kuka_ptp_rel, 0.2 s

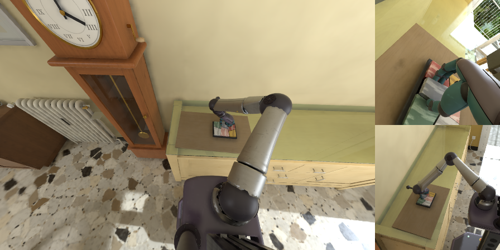R joints 27 70 45 84 95 -79 -37, 579 -97 57, 0 0 -100, -7 -100 0, 38, tips 15 19 124, 23 71 125, 6 73 125, -10 42 56, -22 42 51. Torso joints 848. Base. Camera 16 157 821, 58 3 -82, 5 -100 0

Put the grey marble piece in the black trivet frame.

PTP_REL {A1 -0.03, A2 0.06, A3 -0.03, A4 -0.03, A5 -0.03, A6 0.02, A7 0.03}
GRIP(23.4)
SET_thumb({thumb_x -0.7, thumb_y -3.8, thumb_z 1.1})
SET_index({index_x 0.7, index_y 2.0, index_z 0.2})
SET_middle({middle_x 0.1, middle_y 1.8, middle_z 0.5})
SET_ring({ring_x 0.4, ring_y 1.1, ring_z -0.7})
